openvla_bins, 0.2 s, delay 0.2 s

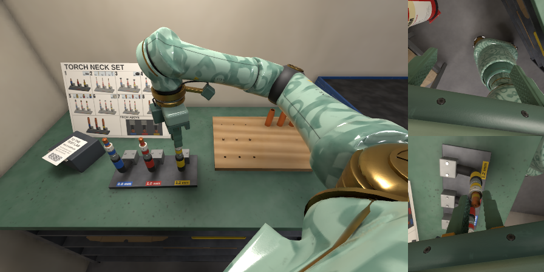R -73 8 445, 0 72 69, 39 64 -66, 21. L -409 186 114, 0 72 69, 77 -45 46, 110. Base. Head -40 44. Camera 512, 0 -72 -69

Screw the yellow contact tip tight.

128 128 128 128 188 186 0 128 128 128 128 128 128 255 128 128 128 128 128
